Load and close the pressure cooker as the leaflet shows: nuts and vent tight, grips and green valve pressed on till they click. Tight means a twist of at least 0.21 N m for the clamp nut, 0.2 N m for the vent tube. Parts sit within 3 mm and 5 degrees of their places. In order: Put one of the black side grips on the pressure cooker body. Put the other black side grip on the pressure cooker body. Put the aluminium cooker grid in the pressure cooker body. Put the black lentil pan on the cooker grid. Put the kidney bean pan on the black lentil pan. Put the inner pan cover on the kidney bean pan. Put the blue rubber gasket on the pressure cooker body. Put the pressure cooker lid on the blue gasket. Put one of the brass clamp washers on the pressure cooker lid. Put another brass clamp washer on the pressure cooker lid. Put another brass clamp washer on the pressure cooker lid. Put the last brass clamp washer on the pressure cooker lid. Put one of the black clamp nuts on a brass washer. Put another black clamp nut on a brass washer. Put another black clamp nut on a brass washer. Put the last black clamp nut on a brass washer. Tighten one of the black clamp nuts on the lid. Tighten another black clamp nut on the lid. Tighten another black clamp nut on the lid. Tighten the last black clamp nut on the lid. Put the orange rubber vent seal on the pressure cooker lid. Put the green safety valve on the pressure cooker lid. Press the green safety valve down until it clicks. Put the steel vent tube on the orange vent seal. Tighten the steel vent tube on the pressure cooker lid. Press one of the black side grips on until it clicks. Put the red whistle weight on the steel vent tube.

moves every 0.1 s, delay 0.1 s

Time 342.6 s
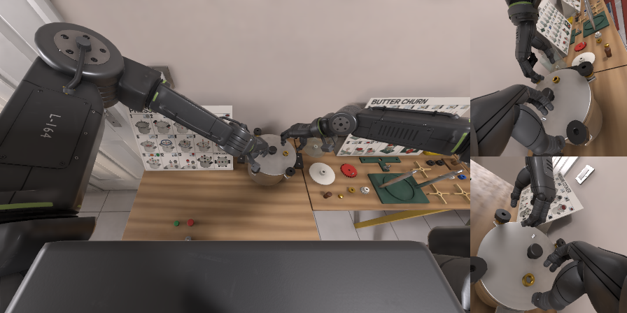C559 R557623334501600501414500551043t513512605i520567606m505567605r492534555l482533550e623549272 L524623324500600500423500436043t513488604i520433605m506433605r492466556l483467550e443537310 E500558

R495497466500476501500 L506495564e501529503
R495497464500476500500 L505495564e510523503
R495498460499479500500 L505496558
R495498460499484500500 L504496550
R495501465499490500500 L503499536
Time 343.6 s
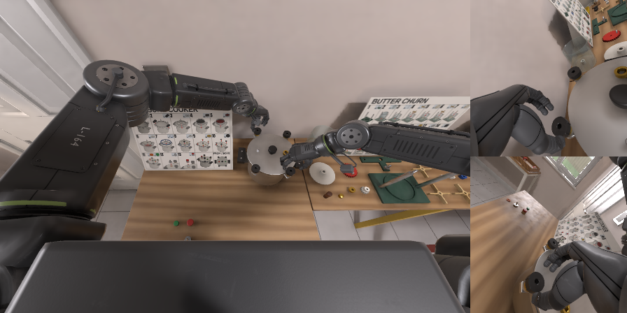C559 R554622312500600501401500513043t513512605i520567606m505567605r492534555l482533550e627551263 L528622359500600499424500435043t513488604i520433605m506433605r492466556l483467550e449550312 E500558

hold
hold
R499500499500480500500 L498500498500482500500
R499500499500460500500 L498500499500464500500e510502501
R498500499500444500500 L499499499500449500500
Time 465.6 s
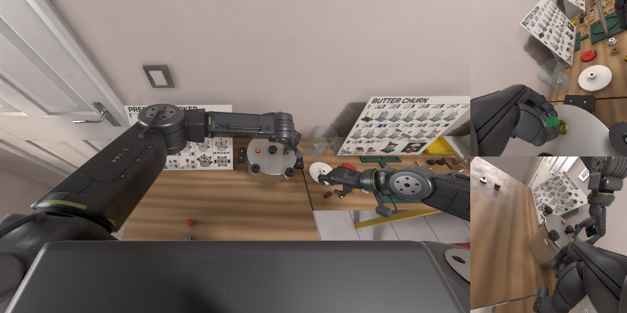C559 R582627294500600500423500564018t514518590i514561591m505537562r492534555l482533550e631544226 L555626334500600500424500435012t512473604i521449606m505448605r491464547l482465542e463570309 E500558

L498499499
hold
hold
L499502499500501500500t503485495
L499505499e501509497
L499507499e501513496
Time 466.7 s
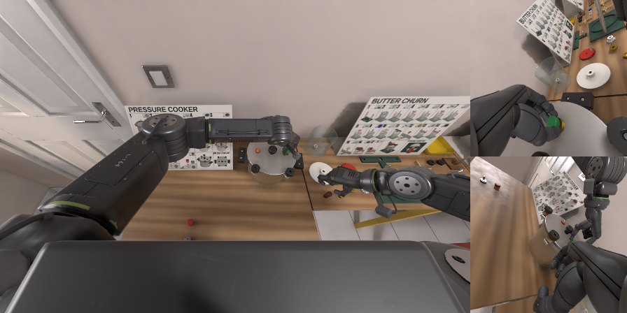C559 R582628294500600500423500564018t514518590i514561591m505537562r492534555l482533550e631544226 L555629334500600500423500436013t513474605i521449606m505448605r491464547l482465542e462575307 E500558

Lt499501500i500499500m500498500
Lt500501500i500498500m500498500
Lt500502500i500498500m500498500
Lt500505500i500493500m500495500r500501501l500500501
Lt500507500i500492500m500494500r500500503
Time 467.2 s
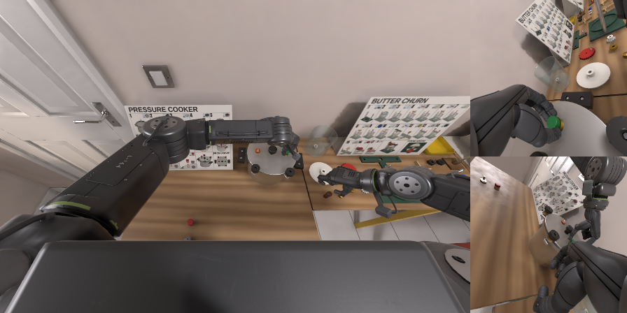C559 R582628294500600500423500564018t514518590i514561591m505537562r492534555l482533550e631544226 L555630334500600500423500436018t512477605i521446606m506445605r491464547l482465542e462576306 E500558

Lt500505500i499494500m500495500r500501504l500501503
Lr500503504l501502505
Lr500502504
Ll500500502
Lr500500502l500500501
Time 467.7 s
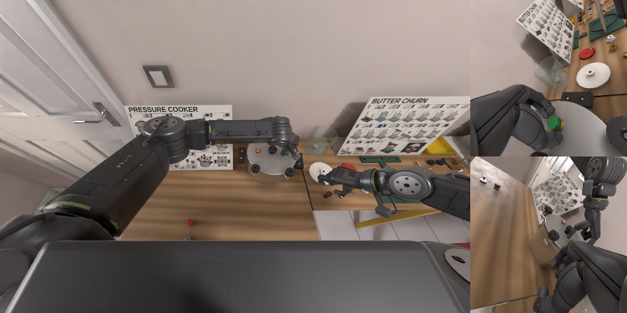C559 R582628294500600500423500564018t514518590i514561591m505537562r492534555l482533550e631544226 L555630334500600500423500436031t512482605i520439606m506439605r491467553l482467548e462576306 E500558

Lr500500502l500500501
hold
Ll500500501
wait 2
L498493498l501500501
L498488498t501496500i500504500m500503500
L498487498t501494500i500507500m500505500
Lt500494500m500505500
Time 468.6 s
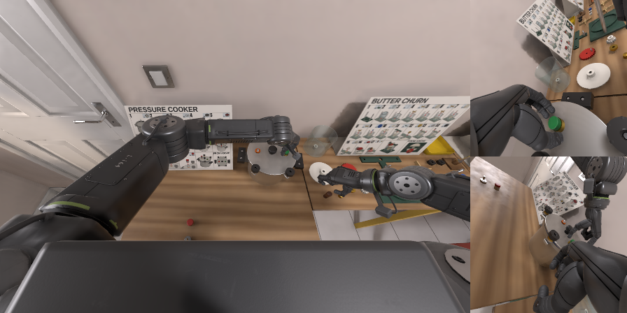C559 R582628294500600500423500564018t514518590i514561591m505537562r492534555l482533550e631544226 L555628334500600500423500436029t512482605i520440606m506440605r491467555l482467550e462576307 E500558

Lt500495500i500507500m500505500
Lt500495500i500507500m500505500
Lt500495500i500507500m500505500
Lt500495500m500505500
Lt500498499i500503499m500501499
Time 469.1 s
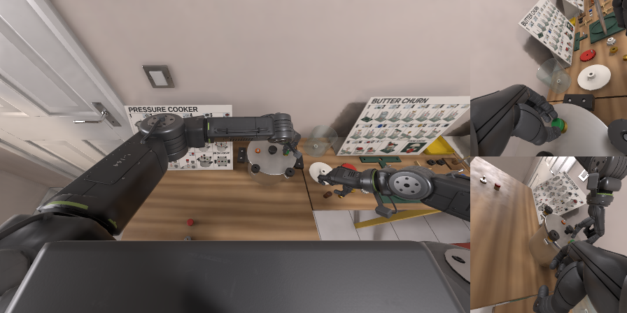C559 R582628294500600500423500564018t514518590i514561591m505537562r492534555l482533550e631544226 L555626333500600500423500436011t513473605i520451606m506448605r491467555l482467550e462575307 E500558

Lt501492497i499504498m500504498r500500499l500500499
Lt500498499i500501499m500501499r500499500l500501500
Lt500493498i499502499m500504499r500500499l500500499
Lt501489496i499505498m499505498r500500498l500500498
Lt501486495i498506498m499507498l501500498
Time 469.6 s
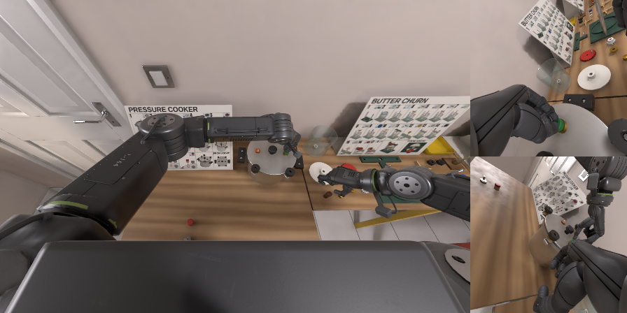C559 R582628294500600500423500564018t514518590i514561591m505537562r492534555l482533550e631544226 L555626334500600500423500436000t513467603i520455604m506452604r492466555l482467550e462575307 E500558

Lr500500498l501500498
Lt501499499i500502499m500499500r500500498l501500498
L499501499t500507503i501497501m501497502r500500502l500500501
L499504499r500500502
L498506499l500501502
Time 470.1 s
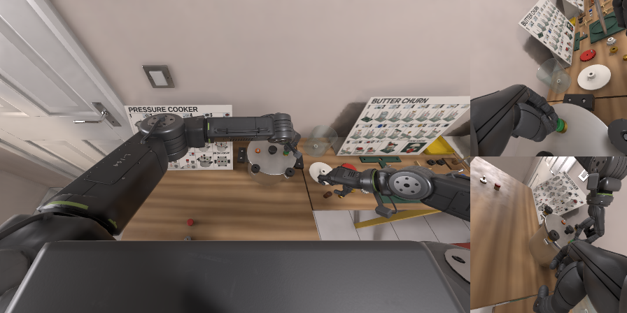C559 R582628294500600500423500564018t514518590i514561591m505537562r492534555l482533550e631544226 L555627334500600500423500436000t513465603i520454605m505454604r492467553l482467548e462575307 E500558

L498506498r500500502l500500502
L497508498
L497509498
L497511498
L497511498
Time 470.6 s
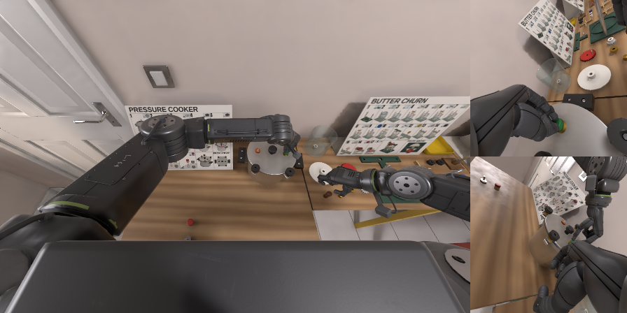C559 R582628294500600500423500564018t514518590i514561591m505537562r492534555l482533550e632544227 L555627334501600501423501436002t513468605i520454605m506454605r492467556l482467550e462576307 E500558

L497512498m499499501
L497512498
Li501498501
R499499500 L496512498
Lm500498502
hold
Lm501497502
Li502497501
Rt500500501i500501502
Rt500496507i500507509m499501510 Lt500500499
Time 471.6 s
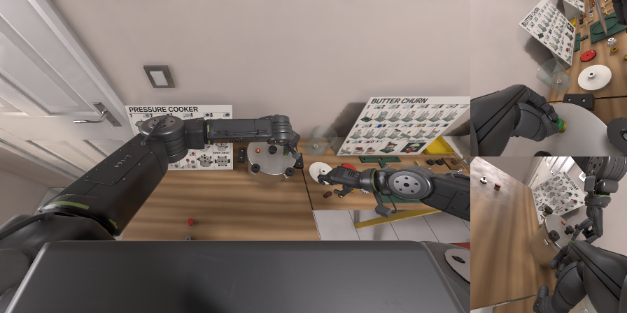C559 R582627295500600500423500564018t514518591i514561591m505537562r492534555l482533550e632544227 L555628334501600501423502436002t513468605i520454605m505454605r492467556l482467550e462576307 E500558

Rt501486513i501517513m499508527
Rt501478512i504523510m499532539 Lm500497502
Rt501476505i504517504m501550531
Rt498485500i502510499m501543514 Lt500500501m500496502
Ri503504499m501521501 Li501497502
